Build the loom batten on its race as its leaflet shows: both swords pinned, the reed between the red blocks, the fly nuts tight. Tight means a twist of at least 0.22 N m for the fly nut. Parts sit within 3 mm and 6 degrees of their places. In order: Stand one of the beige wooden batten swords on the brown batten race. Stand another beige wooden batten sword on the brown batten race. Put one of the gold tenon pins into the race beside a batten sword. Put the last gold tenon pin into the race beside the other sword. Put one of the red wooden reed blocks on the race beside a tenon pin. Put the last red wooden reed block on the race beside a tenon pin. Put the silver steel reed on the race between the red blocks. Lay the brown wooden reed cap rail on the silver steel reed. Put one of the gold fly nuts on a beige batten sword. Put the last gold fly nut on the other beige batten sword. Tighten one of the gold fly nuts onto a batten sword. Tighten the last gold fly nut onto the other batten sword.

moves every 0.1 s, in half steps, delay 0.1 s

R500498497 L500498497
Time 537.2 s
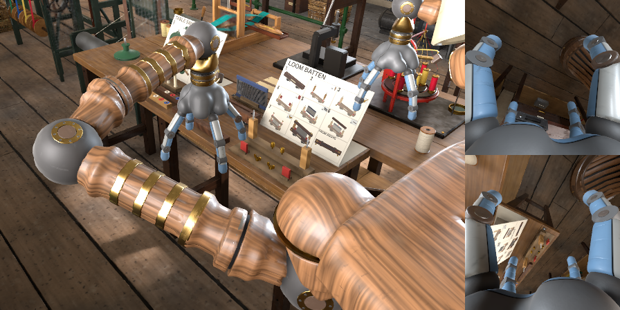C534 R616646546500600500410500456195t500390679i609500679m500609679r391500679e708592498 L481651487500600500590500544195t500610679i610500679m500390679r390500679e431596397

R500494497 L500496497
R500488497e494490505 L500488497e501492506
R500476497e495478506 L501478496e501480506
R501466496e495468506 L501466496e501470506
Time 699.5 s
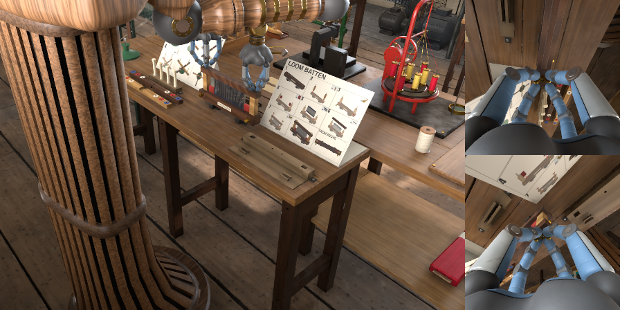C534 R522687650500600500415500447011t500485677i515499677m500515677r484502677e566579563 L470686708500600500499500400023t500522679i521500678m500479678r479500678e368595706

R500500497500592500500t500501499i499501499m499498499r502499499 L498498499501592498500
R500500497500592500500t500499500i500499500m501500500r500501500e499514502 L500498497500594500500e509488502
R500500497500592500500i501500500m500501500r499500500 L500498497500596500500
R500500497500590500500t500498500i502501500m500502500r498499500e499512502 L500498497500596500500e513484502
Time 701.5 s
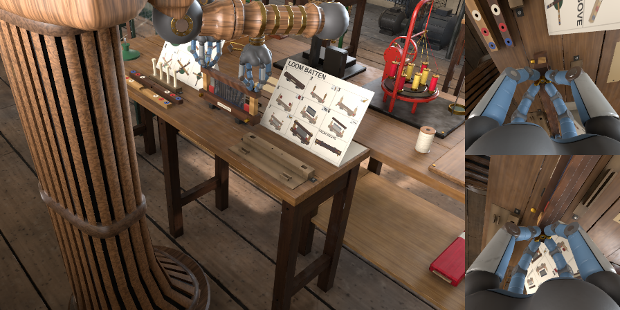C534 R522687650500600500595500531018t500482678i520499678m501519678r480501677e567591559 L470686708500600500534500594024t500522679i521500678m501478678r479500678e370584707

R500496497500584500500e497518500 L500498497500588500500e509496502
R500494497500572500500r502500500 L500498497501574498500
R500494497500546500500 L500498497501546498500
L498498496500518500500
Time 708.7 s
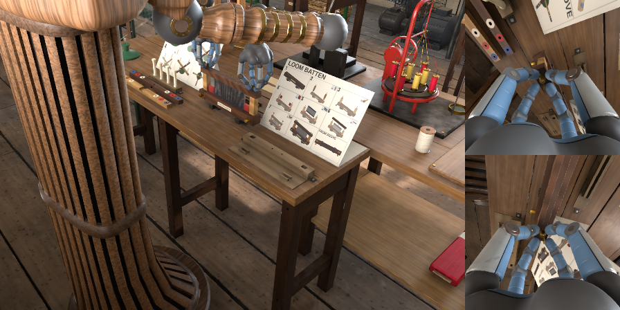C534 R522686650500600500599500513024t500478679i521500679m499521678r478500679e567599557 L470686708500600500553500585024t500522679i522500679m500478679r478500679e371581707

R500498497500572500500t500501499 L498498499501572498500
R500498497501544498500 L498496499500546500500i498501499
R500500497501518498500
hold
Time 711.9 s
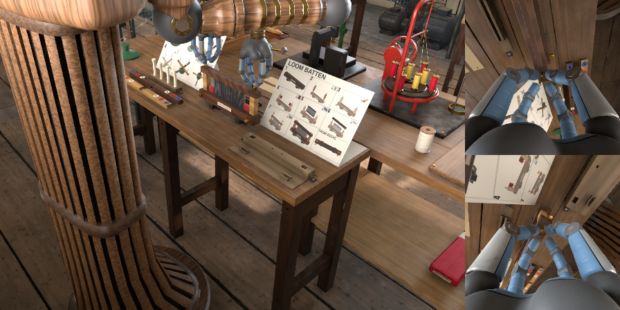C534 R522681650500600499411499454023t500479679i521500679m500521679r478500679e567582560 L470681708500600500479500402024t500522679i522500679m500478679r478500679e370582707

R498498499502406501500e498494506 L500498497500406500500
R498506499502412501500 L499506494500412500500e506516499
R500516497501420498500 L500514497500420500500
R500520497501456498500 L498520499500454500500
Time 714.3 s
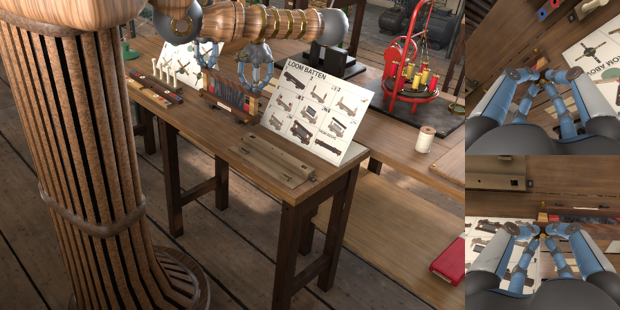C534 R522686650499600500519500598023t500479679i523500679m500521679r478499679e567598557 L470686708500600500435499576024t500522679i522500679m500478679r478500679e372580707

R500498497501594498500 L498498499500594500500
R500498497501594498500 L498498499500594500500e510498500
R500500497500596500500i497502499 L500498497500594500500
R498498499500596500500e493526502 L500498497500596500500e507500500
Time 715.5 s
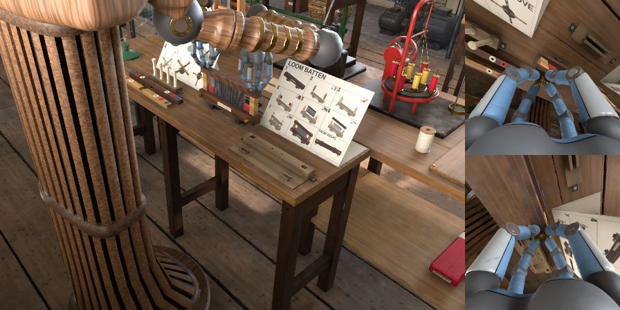C534 R522686650500600500592500460023t500479679i521500679m500521679r478500679e565610555 L470686708500600500589500546023t500521678i522500679m499479678r478500679e372579707

hold
R500494497500490500500 L500494497501492498500
R500482497500468500500 L500482497501468498500t500500501e503492500
R498474496500444500500i500501500 L498472499500442500500e503486500
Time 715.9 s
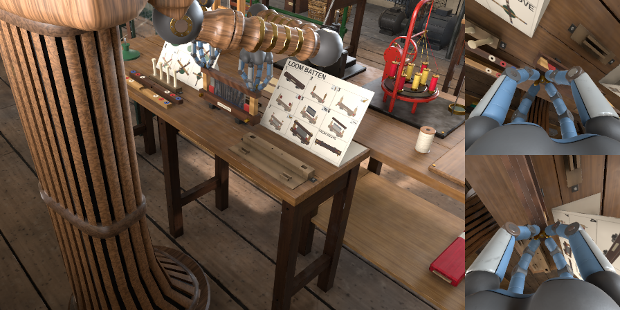C534 R522685650500600500594500466023t500479679i521501678m500521679r479500679e565610555 L470686708500600500586499551023t500521678i522500679m500478679r478500679e372579707

R498476496500424500500i501500500r499500500e506466509 L498476496500422500500e506492499
R497484498500410500500i501499501e506466509 L498484496500412500500e506498502
R498490499500406500500e504470508 L500490497500408500500e507502500
R501498498500406500500e502478507 L498496499500406500500e507506500
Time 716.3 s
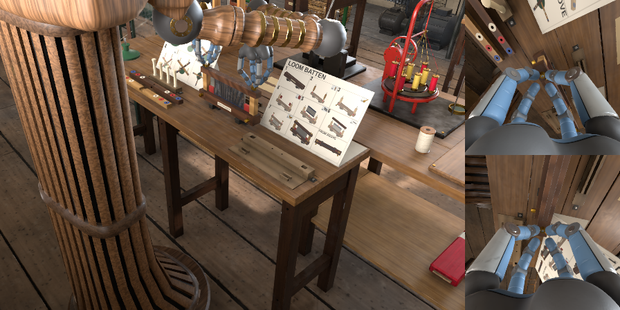C534 R522681650500600500597500525023t500479679i522501679m500521679r479500678e566603556 L470681708500600501542499591023t500521679i522500679m501479678r478500679e371575707

R501498498500408500500 L501498498500406500500
R500498497500408500500e501482508 L500498497500406500500e510506503
R498498499500406500500 L500498497500406500500
R498498499500406500500e500482507 L500498497500408500500e508502496
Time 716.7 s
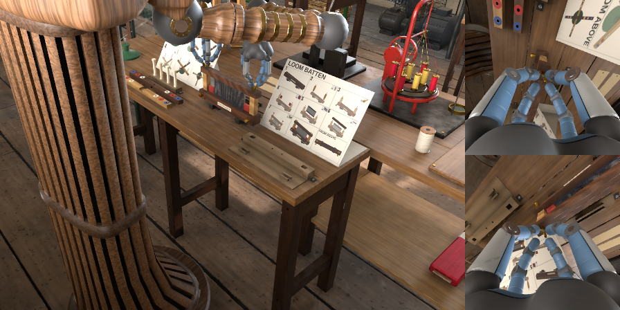C534 R522681650500600500550499587023t500479679i522500679m500521679r478500679e567597557 L470681708500600500464500593023t500521679i522500679m501479678r478500679e371576707

R500498497499408502500 L500498497500408500500
R500498497499408502500e500482507 L498498499500406500500e507504498
R500500497500406500500 L498500499500406500500
R500498497500406500500e500484507 L498498499500406500500e507504500
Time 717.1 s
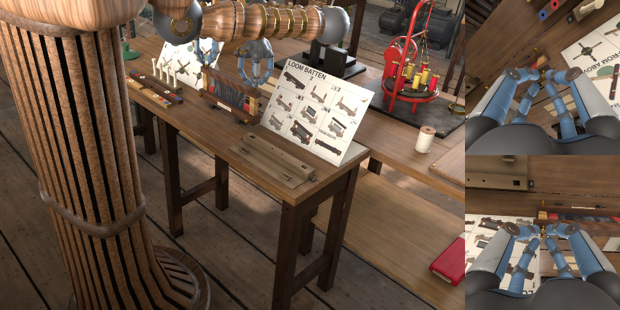C534 R522681650500600500491500600023t500479679i522500679m500521679r478500679e568594557 L470681708500600500417500555023t500521679i522500679m501479678r478500679e372576707

R497498498500406500500 L500498497500406500500
R497498498500406500500e498486509 L500496497500408500500e507504500
R500498497500406500500 L498498496500408500500
R501498498500408500500e500488507 L498498499500406500500e506502502
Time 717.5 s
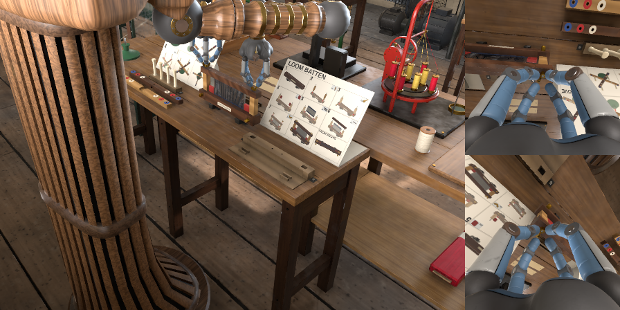C534 R522681650500600500422500562023t500479679i522500679m500521679r478500679e568589558 L470681708500600500402500479023t500521679i522500679m501479678r478500679e371576707

R498498499500408500500 L500500497500406500500
R497498498500406500500e498488509 L500498497500406500500e509504502
R498498496500406500500 L500498497500406500500
R500498497500406500500e498490506 L498496499501408498500e508504499
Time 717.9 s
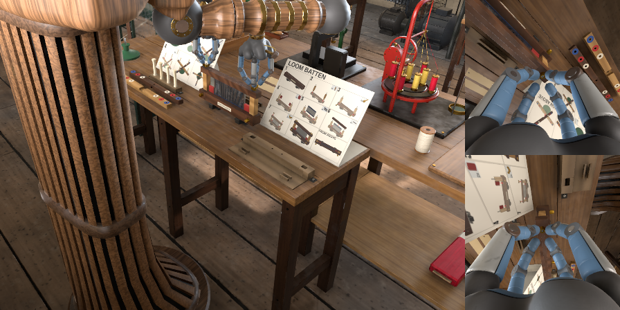C534 R522681650500600499400500506023t500479679i522500679m500521679r478500679e568587559 L470681708500600500433499426023t500521679i522500679m501479678r478500679e372576707

R500498497502408501500 L498498496501408498500
R500498497502408501500e498492506 L497498498500406500500e507508500
R500500497500406500500 L500500497500406500500
R501500498500406500500e497492510 L500500497500406500500e509504502
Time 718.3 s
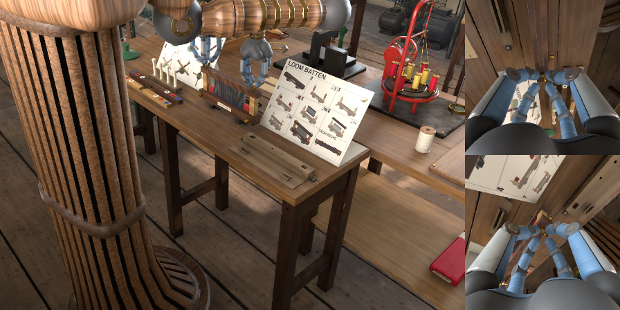C534 R522681650500600500420500439023t500479679i522500679m500521679r478500679e568585559 L470681708500600500497500400023t500521679i522500679m501479678r478500679e371576707

R500502497500408500500 L498502499500408500500
R500510497500416500500e497500508 L498508499500416500500e506508499
R497518498500432500500e497508508 L500518497501434498500
R498520499502482501500e498514503 L500520497501482498500
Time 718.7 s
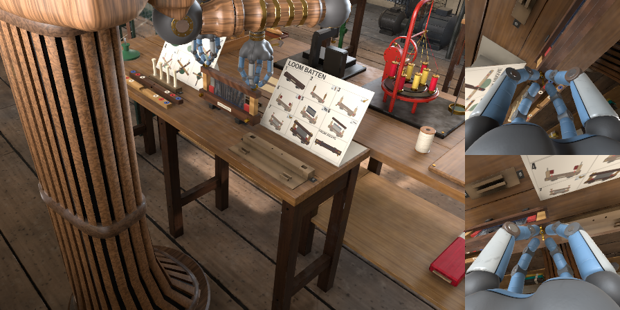C534 R522683650500600499474499403023t500479679i522500679m500521679r478500679e567583560 L470683708500600500559500419023t500521679i522500679m501479678r478500679e371577707

R500520497500534500500e498522503 L500518497500532500500
R500512497501568498500e498522503 L500512497500568500500
R500504497501586498500e499516502 L498504496500586500500
R500496497500594500500t500500499 L500496497500594500500
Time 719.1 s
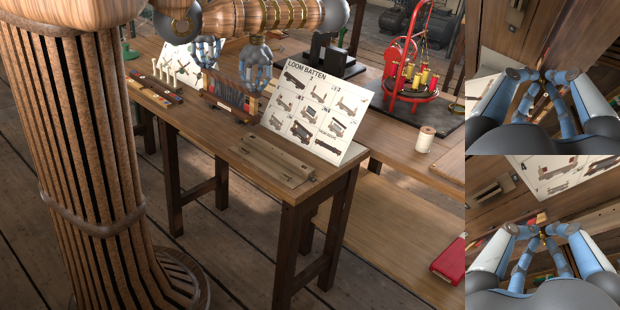C534 R522686650500600500448500415024t500479679i522500679m501522680r478500679e567586561 L470687708500600500534500406023t500521679i522499679m501479678r478501679e372579707

R498498496500596500500m499499499 L500498497500596500500m499500500e510504500
R500498497500596500500t500500499 L500498497500596500500i499502499
R500498497500596500500e498518499 L500498497500594500500e510500503
R500498497500596500500 L500498497500594500500r501498499
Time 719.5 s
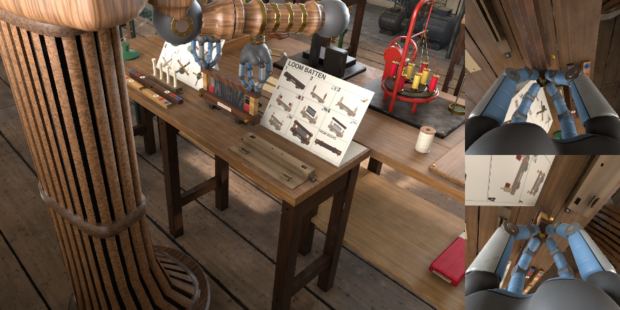C534 R522686650499600500404499470025t500477679i522500679m501522679r478500679e567590559 L470687708500600500463500407023t500521679i522499679m500479678r477501679e372579707

R500498497500596500500m498499499e498512503 L500498497500594500500e510500503
R498498499500596500500t500502500 L500498497500594500500r502498499
R498498499500594500500 L498496499502596501500e507504500
R498498499500594500500 L498498499500596500500r502498499e507502500
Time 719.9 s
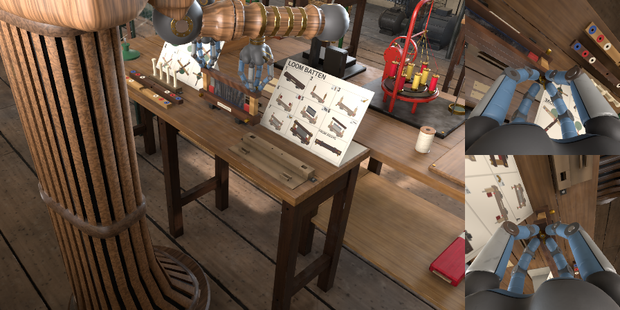C534 R522686650499600500409499541025t500478679i522500679m500523679r478500679e567592558 L470687708500600500411500454023t500521679i522500679m500479678r477501679e373578707

R500498497500596500500 L500498497500594500500i499502499
R500500497500596500500t500501499e498518499 L500498497500594500500r502498499e510500500
R500500497500594500500t500501499m498498499 L500498497500596500500
R500498497500594500500t500501499 L500498497500596500500e506504499
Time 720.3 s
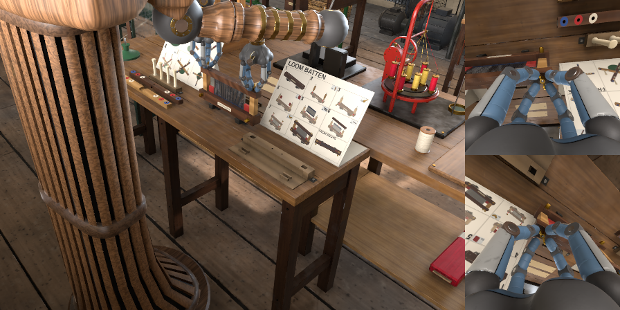C534 R522686650499600500467499594025t500478679i522500679m500522679r478500679e567597557 L470687708500600500405500533023t500521679i522501679m500479678r478500679e373578707

R498498499500596500500m498498499 L500498497500594500500i498501500
R500498497500596500500e495520504 L500496497500594500500e508498499
R500498497500596500500m499498499 L500498497501594498500
R500498497500596500500 L500498497501594498500i498500499e507502500
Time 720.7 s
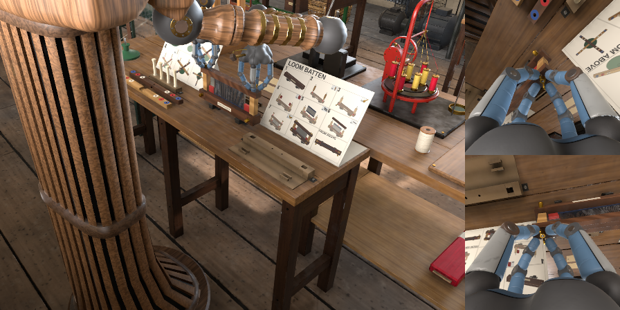C534 R522686650500600500538500593024t500478679i522500679m500522679r478500679e567602556 L470687708500600500450500587023t500521679i522501679m500479678r478500679e373577707

R500500497500594500500m499498499e491536498 L500498497500596500500r502498500
R500500497500594500500e494526501 L498498499502596501500e510500500
R497500498500596500500e492536501 L498500496500594500500
R498496499500596497500m499498500 L500496497500594500500
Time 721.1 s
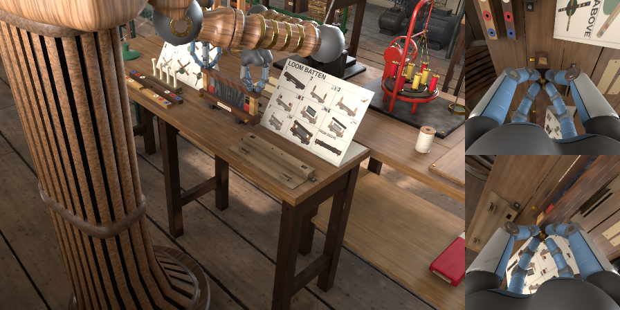C534 R522686650500600500585500553023t500479678i522500679m500522678r478500679e566607555 L470687708500600500511500599023t500521679i521500679m500479678r478499679e373577707

R498500496500596500500e489534502 L498498499500594500500r501499499e507504500
R500498497500594500500 L498498499500594500500
R498498499500584500500e493518502 L498498499501586498500e507502500
R497500498500572500500t500501500e490526503 L500498497501572498500
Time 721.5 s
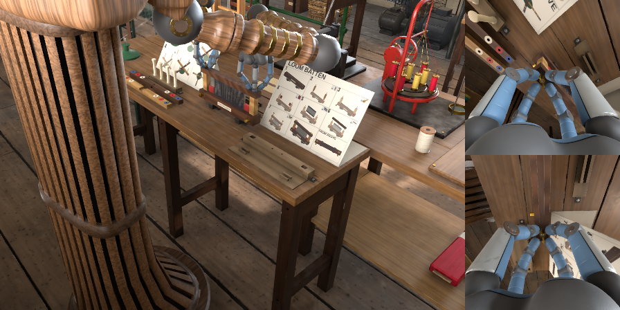C534 R522686650500600500597500477023t500479678i522500679m500521679r478500679e564614554 L470687708500600500577500563023t500521679i521499679m500479678r479499679e373577707

R498500499501546498500 L500498497500546500500
R498500499501518498500 Li499502500r501500500
R500498497 L498498499
hold
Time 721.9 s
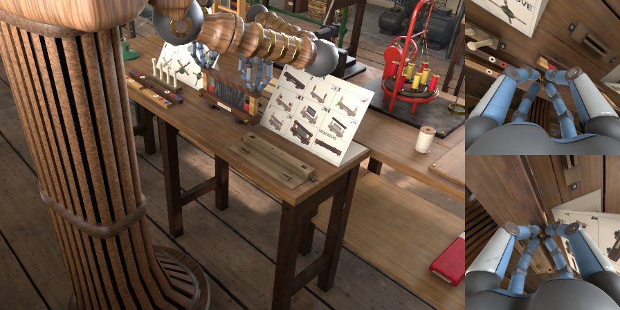C534 R522686650500600500590500457023t500479679i522500679m500521679r478500679e563617554 L470687708500600500589500546023t500521679i521500679m500479678r478500679e373576707

Rt500500501 Lr501500499
Rm500499499 Li500502500
R500494497500490500500 L500494497500492500500
R498482499500468500500t500500499m500500499 L500482497500468500500
R498474499500444500500m500501500 L500474497500442500500e503488500
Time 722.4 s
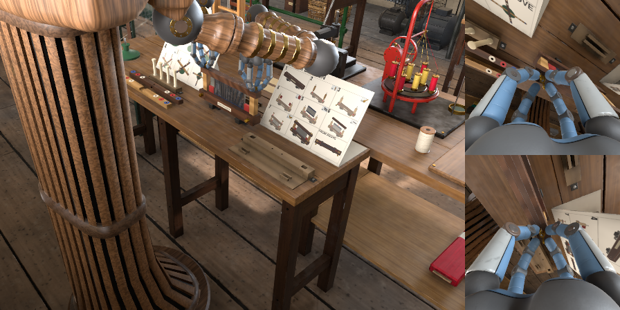C534 R522686650500600500593500463022t500479680i522500679m500520678r478500679e563616554 L470686708500600500586500551023t500521679i521501679m500479678r479500678e373576707

R500476497500422500500 L500476497500422500500i501500500r500500501e503488500
R500482497500410500500m500501501 L500482497500412500500i500499500e506492499
R500490497500408500500e508468509 L500490497500408500500r499500500e508500503
R500496497500408500500e504470508 L500496497502406501500i500499500e508504496
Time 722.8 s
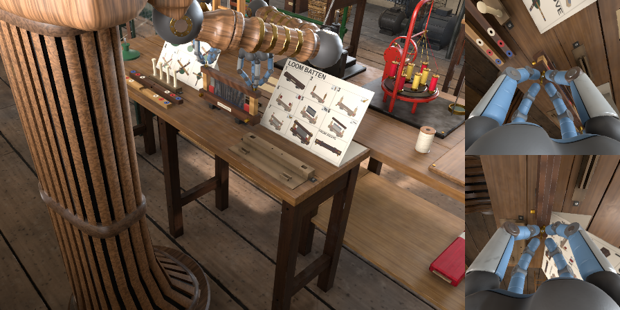C534 R522681650500600500599499514023t500479679i522500679m500521678r478500679e565610555 L470682708500600500550500587023t500521679i522501679m500479678r479500679e372573707

R498498499500406500500 L500498497500406500500
R500498497499406502500e503478510 L500500497500408500500e509504502
R500498497499408502500 L498498499500408500500
R500498497500408500500e502478507 L500498497500406500500e510500500
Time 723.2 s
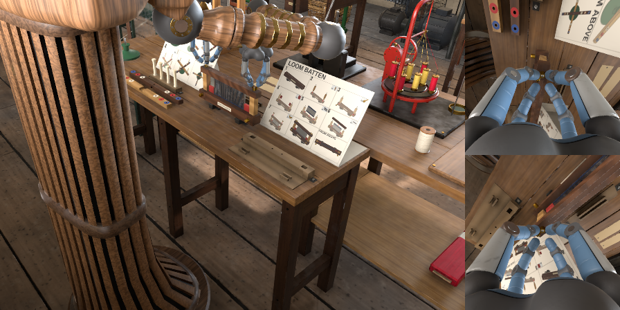C534 R522681650500600500560500580023t500479679i522500679m500522679r478500679e567603556 L470682708500600500473500596023t500521679i522500679m500479678r478500679e372573707

R500498497500406500500 L500498497500406500500
R498498499500406500500e501478508 L500498497500406500500e510502500
R500500497500406500500 L500498497500406500500
R500498497500406500500e501480508 L498498499500408500500e507502500
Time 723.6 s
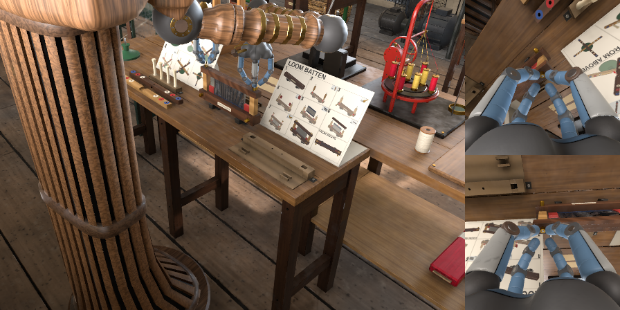C534 R522681650500600500493500600023t500479679i522500679m500522679r478500679e567598556 L470682708500600500416500555023t500521679i522500679m500479678r478500679e373573707

R500498497500408500500 L498498499500408500500
R498498499500408500500e500482507 L500498497500406500500e511502498
R498498499500406500500 L500498497500406500500
R500498497500406500500e498484509 L500498497500406500500e508502499
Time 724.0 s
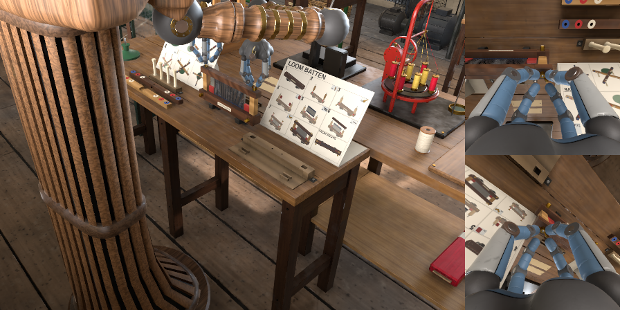C534 R522681650500600500437500577023t500479679i522500679m500522679r478500679e568594557 L470682708500600500400500496023t500521679i522500679m500479678r478500679e373572707

R500498497500408500500 L497500498500406500500
R498498499500408500500e498486509 L500498497500408500500e506500499
R497498498500406500500 L500498497500408500500
R500498497500406500500e498488509 L500498497500406500500e507502500
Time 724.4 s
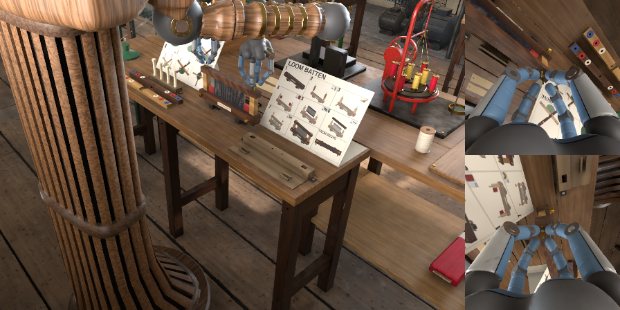C534 R522681650500600500402500518023t500479679i522500679m500522679r478500679e568591558 L470682708500600500426500432023t500521679i522500679m500479678r478500679e373572707

R500498497500406500500 L497498498500406500500
R500498497500406500500e497488508 L497498498500406500500e508502499
R498500496500406500500 L498498499500406500500
R500500497500408500500e498490506 L500498497501408498500e506500499
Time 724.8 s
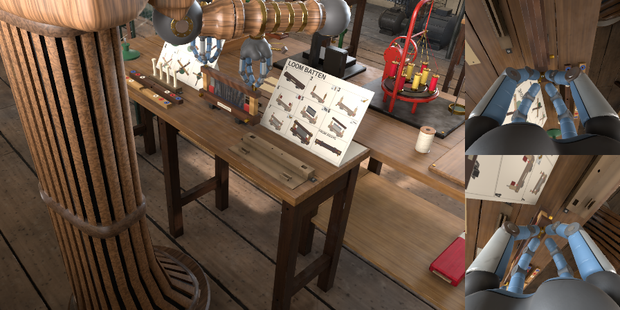C534 R522681650500600500414500449023t500479679i522500679m500522679r478500679e568588559 L470682708500600499489499401023t500521679i522500679m500479678r478500679e373571707

R498502499502410501500 L500502497501410498500
R498508499502416501500e497498508 L500510497500416500500e513504499
R500518497500432500500e494506511 L500518497500432500500e513510499
R501522498500480500500e496510509 L498520499500480500500
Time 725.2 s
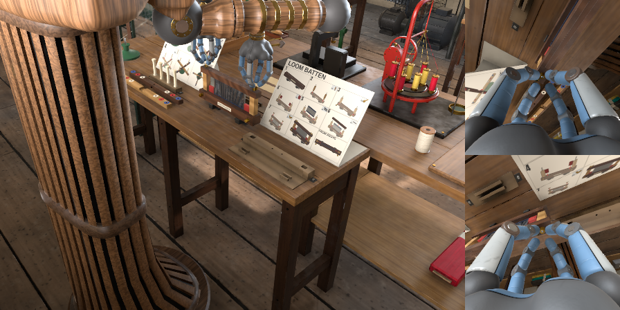C534 R522682650500600500465500406023t500479679i522500679m500522679r478500679e568586560 L470683708500600500553500415023t500521679i522500679m500479678r478500679e374571707

R500520497500532500500 L498520499500532500500
R500510497500570500500 L498510499500568500500
R500502497500588500500 L498502496500586500500e510508500
R500498497501594498500 L498498496501592498500
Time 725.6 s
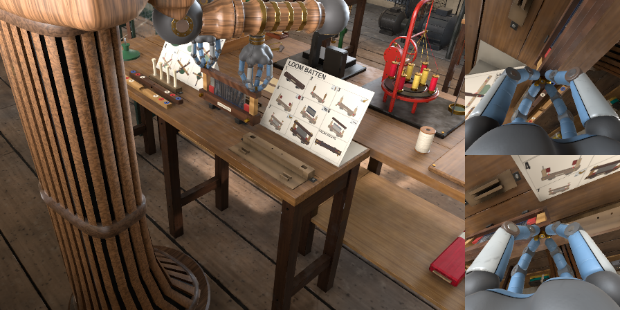C534 R522686650500600499453499412023t500479679i522500679m500522679r478500679e567589560 L470687708500600499542499409023t500521679i522500679m499478678r478500679e374574707

R500498497501596498500e497516500 L500498497501594498500t500500499m502500500e507506498
R500498497500596500500 L498498499502594501500m502500500
R498498499500596500500r501498500e497518500 L498498499502594501500e508506499
R498500499500596500500i499501499 L500498497500592500500
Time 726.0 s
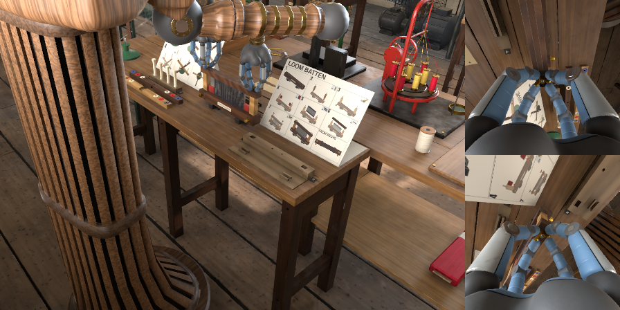C534 R522686650500600500406500465023t500479679i522500679m500522679r477501679e567592558 L470687708500600500473500404025t500522679i522500679m499478679r478500679e374574707

R500500497500594500500e497520500 L500498497500592500500m502501500e507506500
R500500497500594500500i499501499 L500498497500594500500
R500498497500596500500 L500498497500594500500e510508500
R500498497500596500500r502497500 L500498497500594500500m502501500
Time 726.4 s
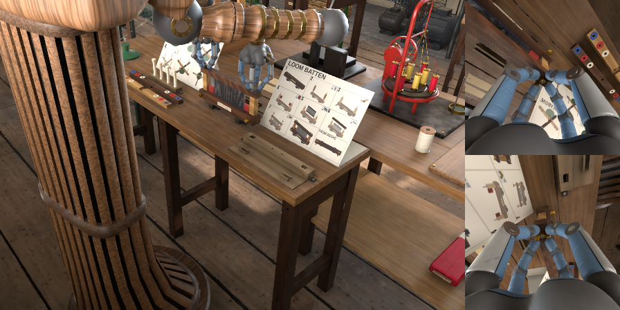C534 R522686650500600500406500535023t500479679i522500679m500522679r478501679e567596557 L470687708500600500417500444025t500522679i522500679m499478679r478500679e374574707

R500498497500594500500e496520502 L500498497502594501500e510504503
R500500497500594500500 L500498497502594501500t500499500m502501500
R500498497500596500500i498501499 L500498497500594500500e513504499
R498498499500596500500r501498499 L500498497500592500500
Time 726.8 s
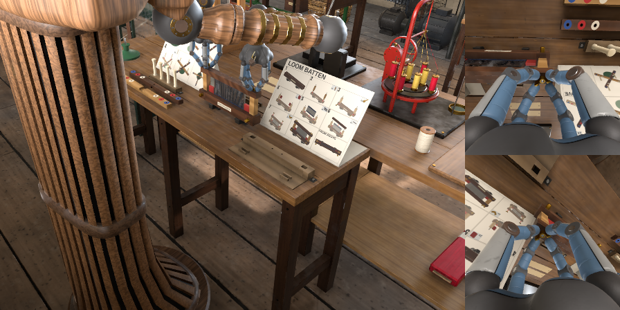C534 R522686650500600500453500588023t500479679i523500679m500522679r478500680e567601556 L470687708500600501401500512025t500523679i522500679m500478679r478500679e374574707

R500500497500594500500e493524502 L500498497500592500500t500498499e507504500
R500498497500596500500r501499499 L500498497500594500500t500498499m502502499
R498498496500596500500 L498498499500594500500e510506500
R497500498500594500500 L498498499500594500500
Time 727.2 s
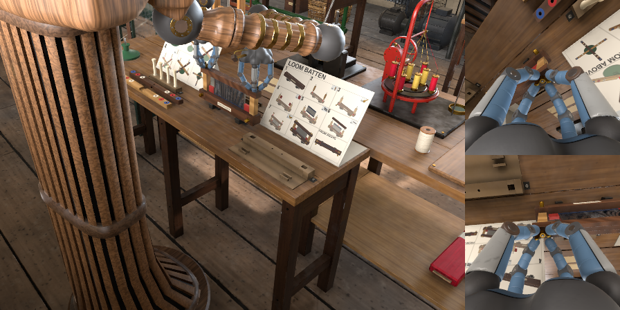C534 R522686650500600500532500595023t500479679i522500679m500522679r478499679e565608555 L470687708500600500439500579025t500522679i522500679m501478679r478500679e374574707

R498498499500594500500e490528503 L500498497500594500500e507504500
R498498499500596500500 L500498497500592500500m501502499
R500498497500596500500i498501500r501500499e489530502 L500498497500592500500e508504499
R500500497500596500500 L500498497501594498500m500502499
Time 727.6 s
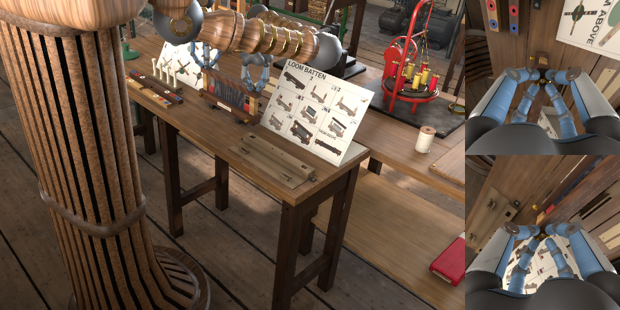C534 R522686650499600500586500550023t500479679i522500679m500522679r478499679e564615554 L470687708500600500505500600024t500522679i522500679m501478679r478500679e374575707

R500500497501594498500e488532503 L500498497501594498500e506504499
R498498499500594497500 L498498496500592500500
R500498497500586500500i498502499e486528505 L500498497502584501500e507504500
R500500497500572500500 L498498499500572500500
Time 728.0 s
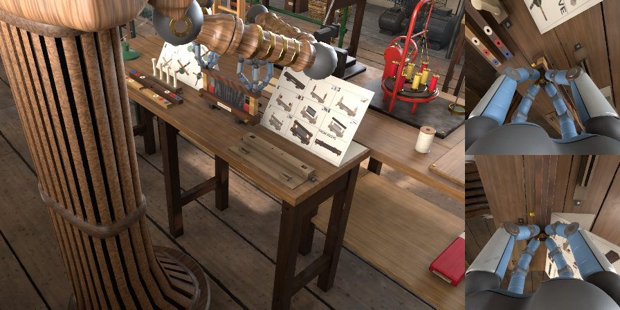C534 R522686650500600500598500482023t500479679i522500679m500522679r478500679e561622553 L470687708500600500568500573024t500522679i522500679m500478679r478500679e374575707

R500500497500546500500 L500498497500544500500m500501499
L500498497500516500500
hold
Rr502500500
